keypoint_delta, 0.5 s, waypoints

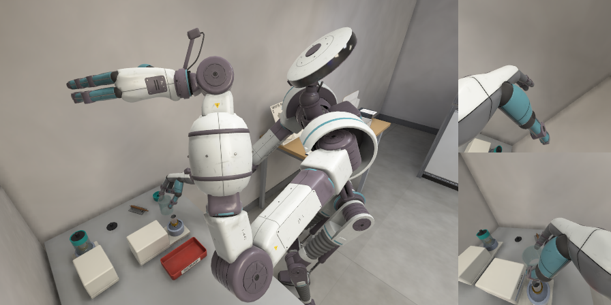R -294 743 792, -47 77 -43, -68 -1 73, 33, tips 21 21 153, 22 95 155, 9 55 79. L -285 156 560, -86 15 49, 51 7 86, 119, tips 21 14 152, 30 -130 154, 6 -130 154. Base. Camera 923, -1 53 85, 100 2 0

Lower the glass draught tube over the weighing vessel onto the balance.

R526509477491501511512501489t501511499i501490499m500500500 L500500501 B500500500
